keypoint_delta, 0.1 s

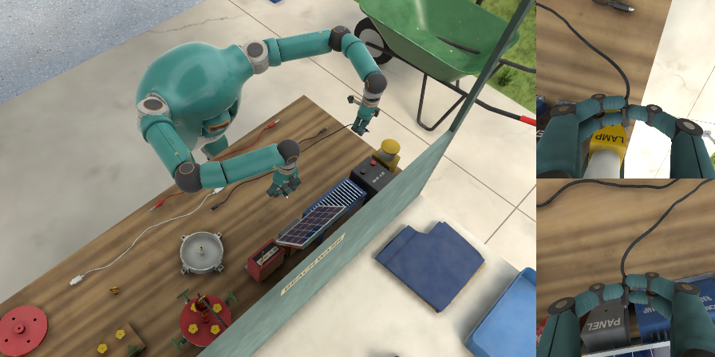R 120 1347 860, 1 100 2, 84 -2 55, 3, tips 0 -11 128, 12 8 130, -12 10 130. L 421 1348 1150, 1 100 -1, 61 1 79, 4, tips 0 11 128, 12 -9 130, -12 -10 130. Base. Camera 1459, 4 83 56, 100 -5 0

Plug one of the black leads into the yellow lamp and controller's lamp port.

R517521505507500500496500499t500515490i500487493m500486492 L498521489501500492503500503t500485490i500513492m500514492
